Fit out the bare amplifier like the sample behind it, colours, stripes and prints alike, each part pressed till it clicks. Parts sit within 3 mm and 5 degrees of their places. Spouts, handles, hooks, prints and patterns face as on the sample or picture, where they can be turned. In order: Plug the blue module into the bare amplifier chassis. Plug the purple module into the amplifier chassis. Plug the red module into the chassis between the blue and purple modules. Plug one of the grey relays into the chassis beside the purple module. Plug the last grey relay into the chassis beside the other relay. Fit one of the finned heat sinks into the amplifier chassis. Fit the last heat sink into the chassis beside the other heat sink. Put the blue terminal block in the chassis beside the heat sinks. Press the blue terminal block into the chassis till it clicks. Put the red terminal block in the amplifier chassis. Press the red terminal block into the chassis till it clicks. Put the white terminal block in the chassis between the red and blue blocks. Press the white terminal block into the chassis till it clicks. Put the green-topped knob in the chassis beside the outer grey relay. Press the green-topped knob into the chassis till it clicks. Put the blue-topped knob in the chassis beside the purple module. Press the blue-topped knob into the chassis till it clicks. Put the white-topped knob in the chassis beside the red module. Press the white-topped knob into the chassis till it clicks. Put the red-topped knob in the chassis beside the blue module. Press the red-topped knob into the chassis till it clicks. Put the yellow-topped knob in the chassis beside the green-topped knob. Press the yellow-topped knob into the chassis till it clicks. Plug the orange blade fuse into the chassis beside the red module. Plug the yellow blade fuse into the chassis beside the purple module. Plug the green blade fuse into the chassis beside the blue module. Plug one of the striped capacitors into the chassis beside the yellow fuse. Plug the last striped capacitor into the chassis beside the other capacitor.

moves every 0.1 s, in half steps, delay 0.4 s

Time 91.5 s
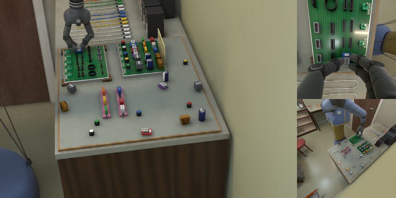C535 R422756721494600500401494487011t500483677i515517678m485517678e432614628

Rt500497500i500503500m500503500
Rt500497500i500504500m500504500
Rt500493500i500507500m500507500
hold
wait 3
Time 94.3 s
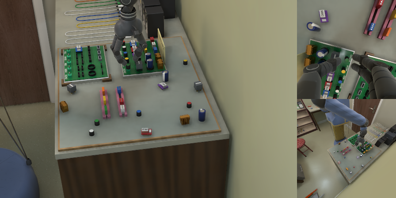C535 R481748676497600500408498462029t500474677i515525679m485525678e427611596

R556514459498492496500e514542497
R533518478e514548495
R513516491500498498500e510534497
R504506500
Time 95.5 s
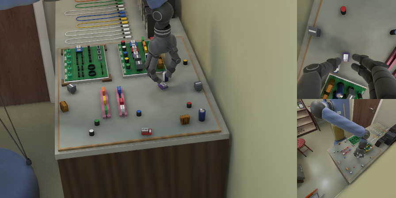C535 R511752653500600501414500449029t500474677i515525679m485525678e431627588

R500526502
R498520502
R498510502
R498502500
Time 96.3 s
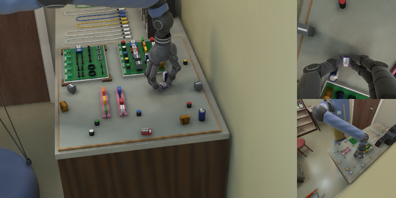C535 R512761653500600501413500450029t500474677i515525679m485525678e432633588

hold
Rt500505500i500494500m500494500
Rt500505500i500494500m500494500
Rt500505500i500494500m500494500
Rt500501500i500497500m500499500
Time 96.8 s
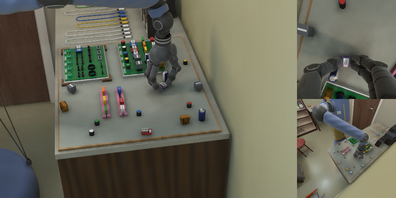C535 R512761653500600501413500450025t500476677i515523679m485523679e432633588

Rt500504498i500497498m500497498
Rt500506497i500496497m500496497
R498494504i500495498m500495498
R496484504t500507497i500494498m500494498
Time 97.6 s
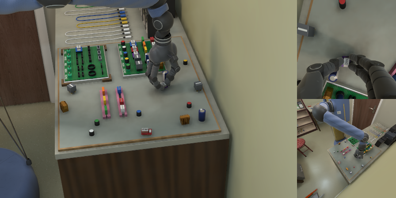C535 R512760653500600501413500450013t500481676i515516678m485517678e432632588

R412476545500420502500e484448509
R407490547498416502500
R405498549498414502500e494480508
R405498549498414502500e498496500
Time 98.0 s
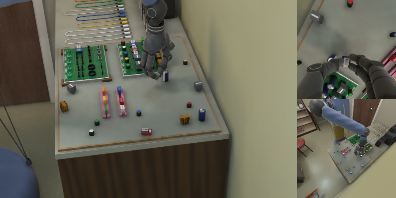C535 R504750657499600500429499429012t500482676i515516678m485516678e430624588

R405498547498414502500
R405496549498412502500
R405496551500414502500
R403498551500414502500
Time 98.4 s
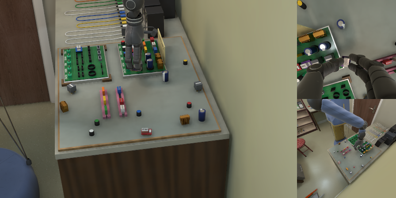C535 R483748668500600498487498401012t500482676i515516678m485516678e426614589

R405498549498414500500e492466536
R405498549498414500500e492466540
R405498549500414500500e494472536
R405498547500414500500e494476536
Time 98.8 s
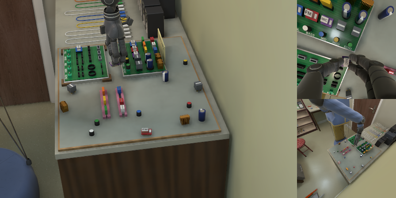C535 R462748678502600497551496414012t500482676i515516678m485516678e425608593

R412504545500418500500e498484538
R422518542500428500500e504498536
R440524531500446502500e509508528
R465520518502468502500e509512515
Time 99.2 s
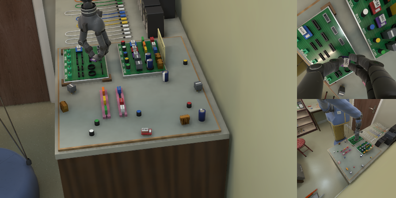C535 R442748689506600498593494465012t500482676i515516678m485516678e422600602

R484510509502486500500e508510502
R494502504
R498498502500500502500
hold
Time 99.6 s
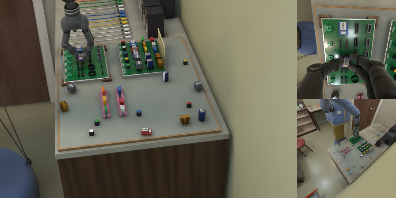C535 R427752697507600500599493513012t500482676i515516678m485516678e422597612

hold
R498500504500496500500
R496502504502490500500
R496506504
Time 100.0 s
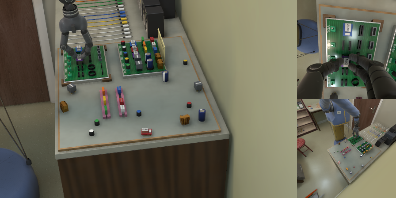C535 R426753697506600501598494516012t500482676i515516678m485516678e423598613

R498508502500498500500
R500508502
R498510502
R496514500500500494500
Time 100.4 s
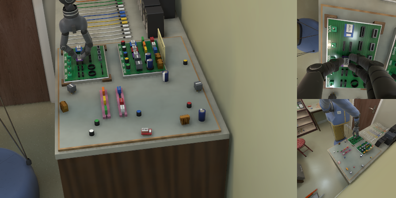C535 R425754698506600502598494521012t500482676i515516678m485516678e424599612

R496520500500500492500
R496528502500500494500
R496530502
R496526502500500498500
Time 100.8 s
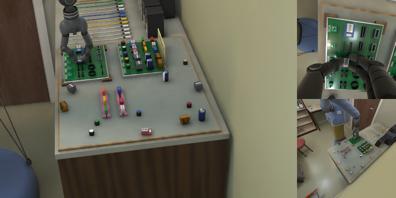C535 R425756698506600502598493521011t500482676i515516678m485516677e424600613

R496524500500500496500
R498514502500500502500
R500502502499500510500
R502498502499500510500
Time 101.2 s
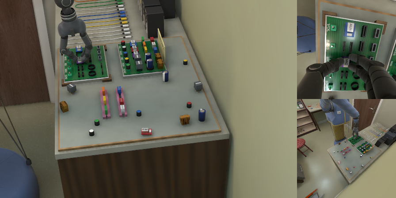C535 R425757698511599502597489521011t500482675i515516677m485516677e425601614

R500494502500500506500e498498498
Re498496500
hold
hold
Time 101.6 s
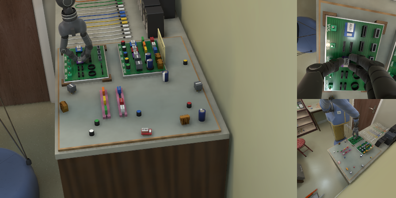C535 R425757698508600502597492521012t500482675i515516678m485516677e425601613

Rt500504499i500497499m500497499
Rt500499500i500499500m500499500
Rt500498500i500501500m500501500
Rt500497500i500503500m500503500
Rt500496500i500504500m500504500
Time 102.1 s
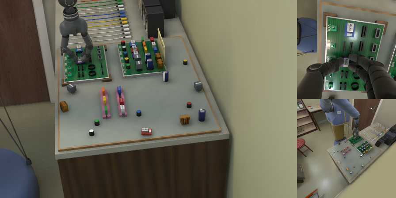C535 R425757698506600502598494521012t500481676i515516678m485516678e424600613

Rt500494500i500508500m500507500
Rt500496500m500506500
hold
Rt500499500
Rm500501500
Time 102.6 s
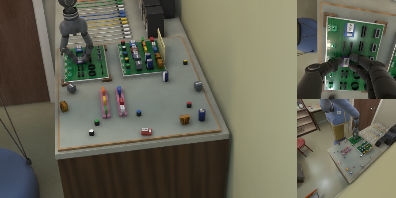C535 R425756698506600502598494521019t500477676i515519678m485519678e424600613

R498492502
R498484502
R500474498498502500500
R504466492498504500500
R515470473500512502500
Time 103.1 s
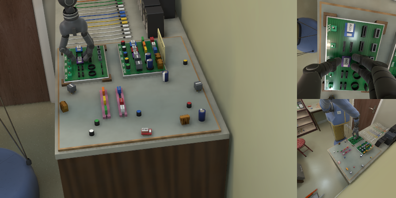C535 R425756698506600502598494521028t500474676i515525678m485524678e424600613

R533484446500526502500
R548496422500536502500
R557498409500542500500e484508415
R559498401498546500500
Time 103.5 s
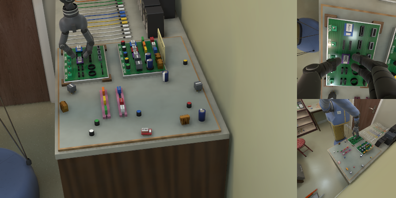C535 R426751697506600501598494520029t500474676i515525679m485525678e422597611

R561496401498546502500
R563498401500546502500
R561498399498546500500e478518421
R561498399498546500500e478516431
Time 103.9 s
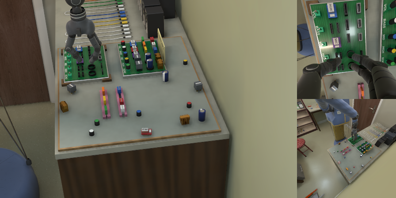C535 R436750680505600501600495494029t500474676i515525678m485525678e419597594

R561496401498546500500e477518433
R563496401500548500500e482546419
R561498399500548500500e485584399
R561500397498546500500e487590407
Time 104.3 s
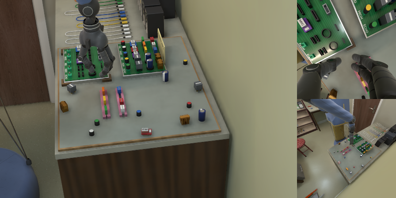C535 R450750658503600499591497460029t500474676i515525678m485525678e414601575

R561500399498546500500e486580425
R561496403498546500500
R561496401498546500500
R561496401500546500500
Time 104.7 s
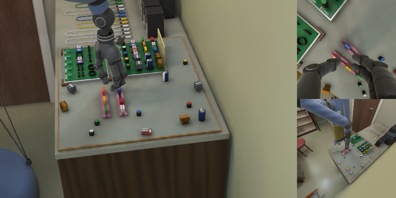C535 R464749635502600499571498429029t500474676i515525679m485525678e409611556

R563498401500546498500
R559502407498542498500
R552506417498538500500
R539508438498530498500e504516498
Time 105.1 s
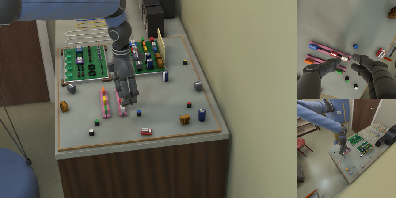C535 R478750612500600499541499409029t500474676i515525679m485525678e405623543

R522506467498516498500
R507500488498506498500
R502498498
hold
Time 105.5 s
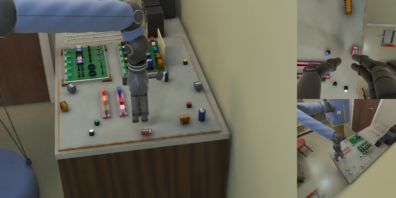C535 R492751590499600500510500400029t500474676i515525679m485525678e404628538

hold
R498496504500500500500
R498502504
R498514502
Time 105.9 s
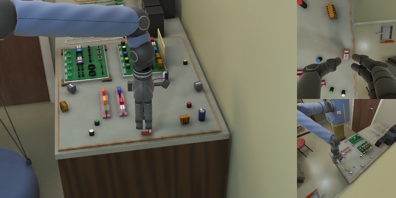C535 R495752585500600500501500400029t500474676i515525679m485525678e404629538

R500524502
R500530502
R500528502
R498520502500502498500
R498510502
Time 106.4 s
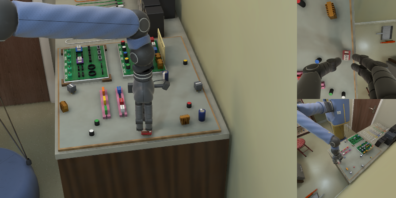C535 R495755585500600500501500400029t500474676i515525679m485525678e404630538

hold
hold
hold
Rt500504501i500494500m500495500
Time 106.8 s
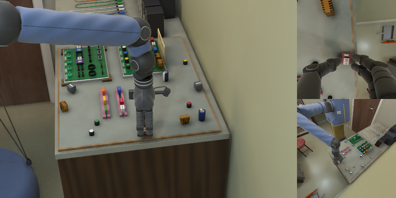C535 R495761585500600500501500400029t500474676i515525679m485525678e405633538

hold
Rt500505500i500494500m500495500
Rt500506500i500494500m500495500
Rt500506500i500494500m500495500
Rt500501500i500494500m500495500
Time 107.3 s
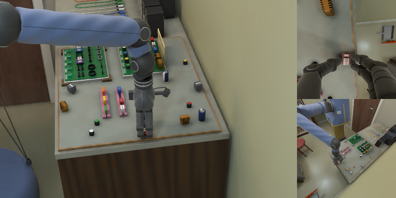C535 R495761585500600500501500400025t500475677i515523679m485523678e405634538

Rt500503498i500497498m500498499
Rt500506497i500496497m500496498
R498494502t500508497i500496498m500496498
R496484504t500508497i500495498m500495498
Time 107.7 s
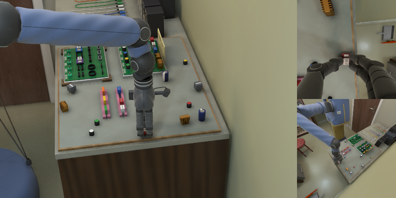C535 R495761585500600500501500400015t500480678i515517679m485518679e405634538

R489466515500504500500m500494498
R480444533500510500500t500508497i500494498m500493498
R467444558500518500500
R449462585498526500500e507484514
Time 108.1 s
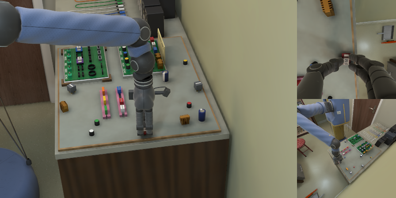C535 R495760585500600500501500400013t500481676i515515678m485517678e405634538

R439484601498532502500e517492523
R438492609498536502500
R436498611498536502500
R436498609500536502500
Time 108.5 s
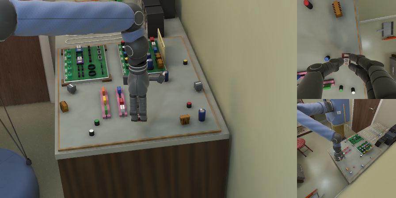C535 R490751595501600500490500401012t500482676i515515678m485516678e403630537

R436498611500536502500e532504540
R436496611500536502500e534498548
R434496611500536502500e535494556
R434498609500536502500e534476570
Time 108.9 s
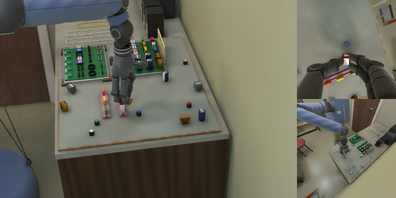C535 R476750618500600498464498407012t500482676i515515678m485516678e408628543

R436498609500536502500e536482574
R436496611500536502500e537500568
R436496609500536502500e538512570
R436498609500536502500e538512574
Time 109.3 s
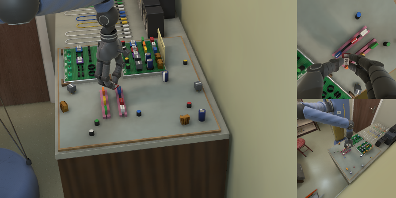C535 R462750643499600497440497420012t500482676i515515678m485516678e415627553

R436498609500536504500e536512576
R436498609500534504500e534514578
R436498609500534502500e530504586
R436498609500536502500e521478597
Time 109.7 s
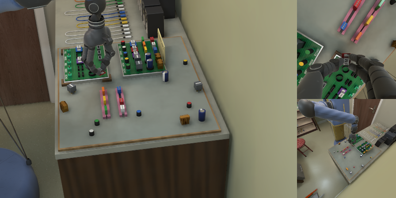C535 R448749667497600497420496440012t500482676i515515678m485516678e423624570

R441496603502534502500e515482591
R445498591502530502500
R460504568502524502500
R478514539500514500500
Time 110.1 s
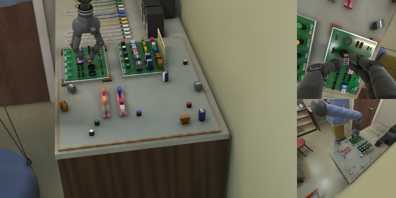C535 R434750691495600497407494463012t500482676i515515678m485516678e431625590

R489516519
R494512508
R498508502502500500500
hold
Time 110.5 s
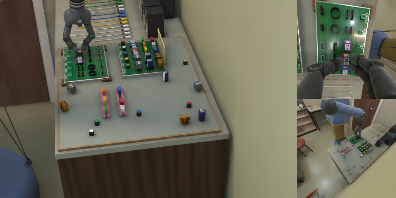C535 R424750708493600499402493483012t500482676i515515678m485516678e434624608

hold
hold
R498500502500502500500m500493497
R500502500500504500500
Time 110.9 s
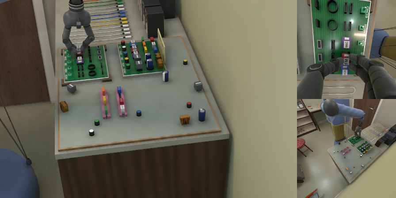C535 R423753709493600499401493484012t500482676i515515678m485516678e435626611

R500504500
R500506500
R498508502
R498510502
R500514502500502504500
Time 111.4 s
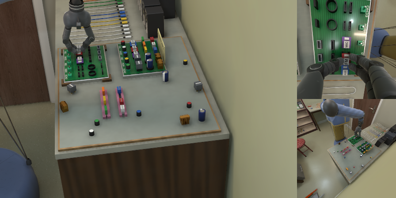C535 R424754709493600499401493486012t500482676i515515678m485516678e435627610

R500520502498502508500
R500528502498500506500t500508497i500494498m500494498
R500530504
R498526502500500504500
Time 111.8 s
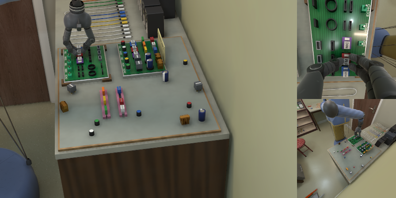C535 R424755709493600499401493486012t500482676i515515678m485516678e436628610

R498522502
R496512502500500498500e500502502
R494502502502500492500
R494498502502500492500
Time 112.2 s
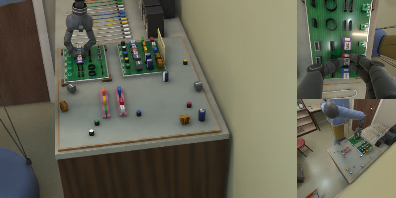C535 R424757709489599498402489487011t500483675i515517677m485518677e436631611

R494494502502500494500
R496494502500500496500
hold
hold
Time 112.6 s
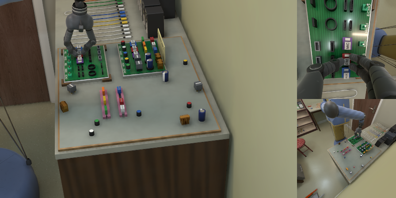C535 R424757709490600499401490486012t500483675i515517677m485518677e436629611

Rt500504499i500497499m500497499
Rt500501500i500501500m500501500
Rt500499500i500502500m500502500
Rt500497500i500503500m500503500
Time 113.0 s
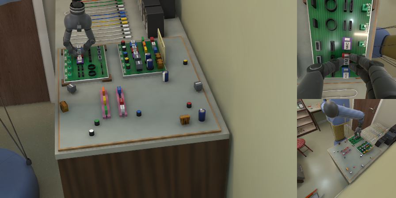C535 R424757709493600499401493486012t500482676i515516678m485517677e436629611

Rt500496500i500504500m500504500
Rt500493500i500508500m500506500
Rm500506500
hold
Rt500498500i500503500
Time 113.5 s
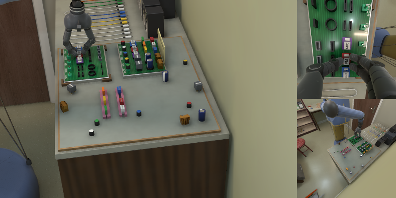C535 R424756709493600499401493486016t500480676i515518678m485519678e436628610

hold
R498494502
R498484502
R502468500
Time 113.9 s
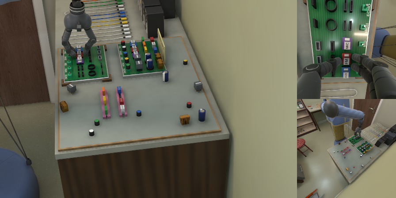C535 R424756709493600499401493486030t500473676i515525678m485525678e436628610

R508454496500504498500
R529456485500510498500
R558474471500520500500
R584490460500528500500e493504450
R603498451500532498500e493508448
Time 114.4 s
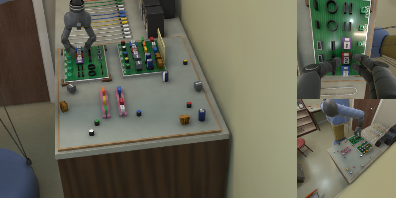C535 R424753709493600499401493486031t500473676i515526678m485526678e435626610

R607498449500534496500e495514450
R607498447500536496500e494514454
R609498448500536496500e494512462
R609496448500536496500e496514470
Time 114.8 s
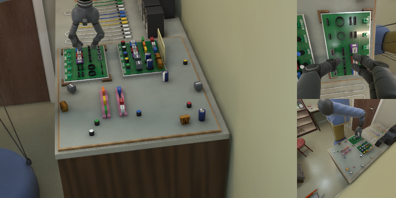C535 R436747703494600501400494501031t500473676i515526678m485526678e433624601

R609498448500536496500e499518478
R609498448500536494500e501518484
R609498448498536494500e503518490
R609496448498536496500e506518500
